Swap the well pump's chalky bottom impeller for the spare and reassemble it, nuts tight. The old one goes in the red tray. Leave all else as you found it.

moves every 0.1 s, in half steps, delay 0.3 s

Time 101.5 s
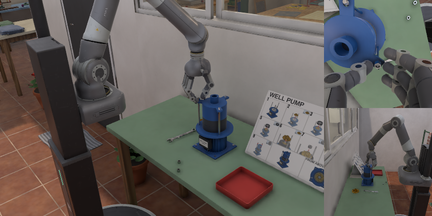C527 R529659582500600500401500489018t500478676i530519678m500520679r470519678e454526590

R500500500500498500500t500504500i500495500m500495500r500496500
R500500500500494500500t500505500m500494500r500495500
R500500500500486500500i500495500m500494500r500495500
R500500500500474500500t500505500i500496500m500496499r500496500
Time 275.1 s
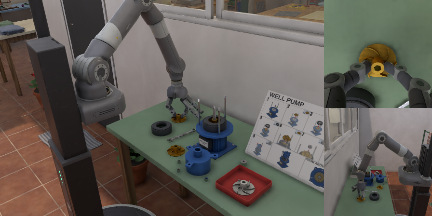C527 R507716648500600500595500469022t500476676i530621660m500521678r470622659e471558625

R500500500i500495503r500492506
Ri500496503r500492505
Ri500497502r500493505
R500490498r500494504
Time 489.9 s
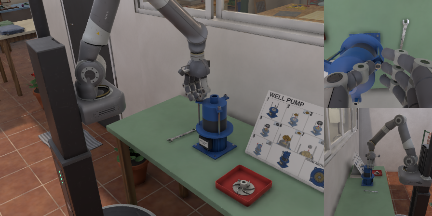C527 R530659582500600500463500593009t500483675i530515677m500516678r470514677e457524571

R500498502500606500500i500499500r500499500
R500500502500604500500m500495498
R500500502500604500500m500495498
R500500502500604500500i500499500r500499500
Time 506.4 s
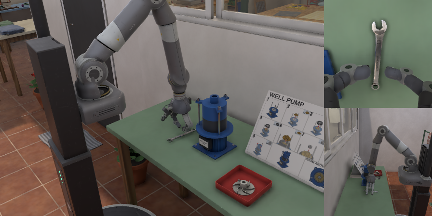C527 R509714605500600500446500584024t500475658i530625657m500522660r470622659e487549593

R500544500
R498528500
R498512498
hold
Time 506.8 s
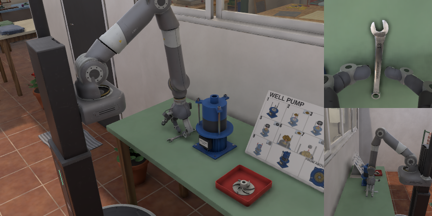C527 R509723605500600500447500585024t500475658i530625657m500522660r470622659e492557596

R500502500
Rt500500501m500501501r500504496
Rt500505501m500496501r500503497
hold
Rm500495500
Rt500504500m500495500r500503497
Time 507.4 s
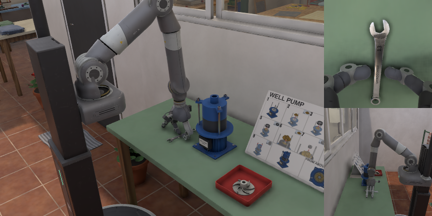C527 R508724605500600500447500585023t500475658i530625657m500522660r470622659e493558597

Rm500495500
Rt500503500m500495500
Rt500503500m500495500
Rt500504500m500495500
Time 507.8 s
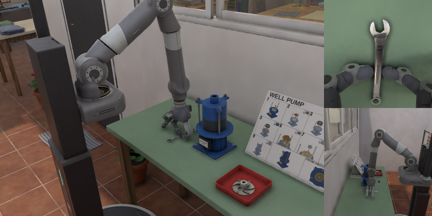C527 R509724605500600500447500585011t500481658i530625657m500515660r470621660e492558597

Rt500501500m500500501
Rt500501499i500498502m500497498r500503497
Rt500501498i500494505m500496497r500500499
Ri500493506r500498502
Rt500503499i500493506m500495498r500497502
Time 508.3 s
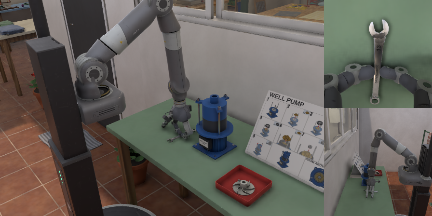C527 R508724605500600500447500585007t500482658i530625657m500513660r470621660e492558597

Ri500493506m500496499r500497502
hold
Ri500497503r500498501
hold
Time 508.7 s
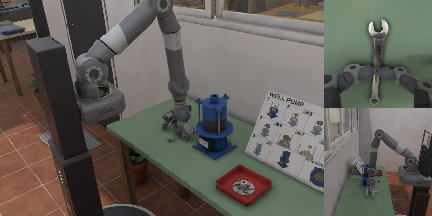C527 R508724605500600501446499584006t500482657i530619662m500512659r470617663e493558596

R500494498
R500476498
R495460511500500500500
R487454534507500503500
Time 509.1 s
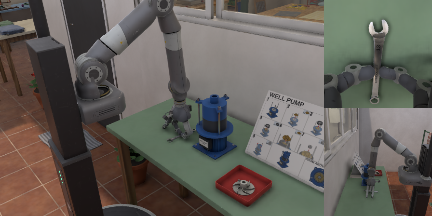C527 R508723605499600501447499585006t500483657i530616665m500512660r470614666e493557594

R479470549509498507500e488480486
R476496556511498508500e503502495
R480516547509500507500e518520499
R491526523505500503500e524526499
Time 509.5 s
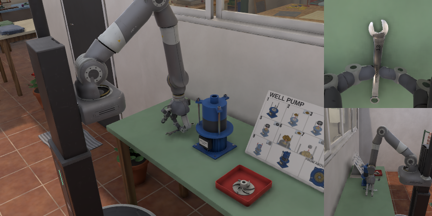C527 R505715613496600506446493584006t500483658i530614666m500512660r470611668e489551592

R499526508e522526499
R500522500e514520500
R500518500e510516501
R500514500502500500500e508514501
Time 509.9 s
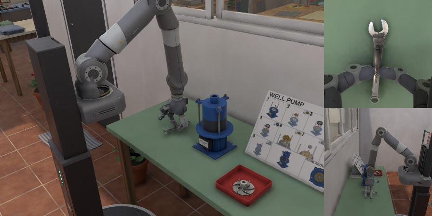C527 R503720618494599509446489584006t500483658i530614666m500512660r470611668e492555593

R500510500e506508501
Re504504501
hold
Rt500503499m500495498r500505496
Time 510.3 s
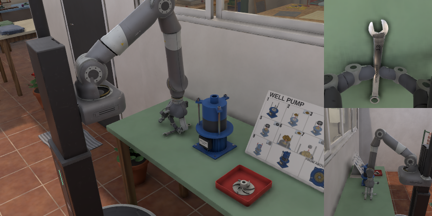C527 R503723618494599510446489584006t500483657i530614666m500512660r470611668e494558593

hold
Rt500501500i500501499m500497499r500503498
Rt500499500i500501500m500500499r500501500
Rt500498500m500502500
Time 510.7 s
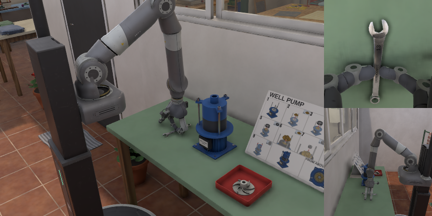C527 R503723618494599510446489584005t500483657i530614666m500512660r470611668e494558593

Rt500497500i500501499m500503500
Rt500495500m500505500r500499501
Rt500492500i500505496m500510500r500507495
Ri500508494r500510492
